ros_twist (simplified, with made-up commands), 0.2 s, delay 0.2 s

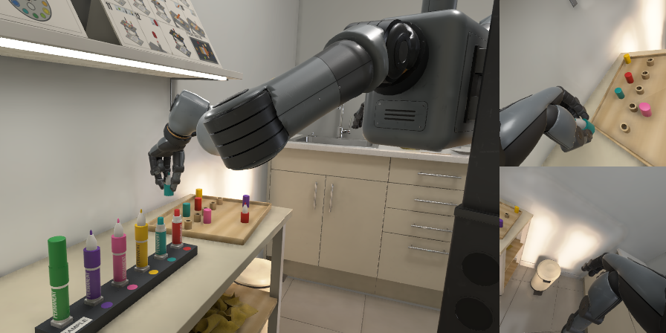R 380 -424 282, 0 -1 -100, 100 -1 0, 96, tips 17 -13 122, 29 106 123, 6 107 125, -18 107 121. L 535 328 139, 0 0 -100, -100 0 0, 16, tips 17 -30 123, 25 -63 125, 6 -63 124, -13 -41 57. Base. Camera -230 814 358, 69 -70 -18, -71 -71 4

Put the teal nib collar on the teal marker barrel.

right_twist: {linear: {x: 0.000, y: 0.000, z: 0.000}, angular: {x: 0.00, y: 0.00, z: 0.00}}
right_gripper: {position: 0.096}
right_thumb: {thumb_x: 0.000, thumb_y: 0.000, thumb_z: 0.000}
right_index: {index_x: 0.000, index_y: 0.000, index_z: 0.000}
right_middle: {middle_x: 0.000, middle_y: 0.000, middle_z: 0.000}
right_ring: {ring_x: 0.000, ring_y: 0.000, ring_z: 0.000}
left_twist: {linear: {x: -0.139, y: 0.110, z: 0.049}, angular: {x: 0.01, y: -0.01, z: 1.46}}
left_gripper: {position: 0.002}
left_thumb: {thumb_x: 0.000, thumb_y: 0.000, thumb_z: 0.000}
left_index: {index_x: 0.000, index_y: 0.000, index_z: 0.000}
left_middle: {middle_x: 0.000, middle_y: 0.000, middle_z: 0.000}
left_ring: {ring_x: 0.000, ring_y: 0.000, ring_z: 0.000}
cmd_vel: {linear: {x: 0.000, y: 0.000}, angular: {z: 0.00}}
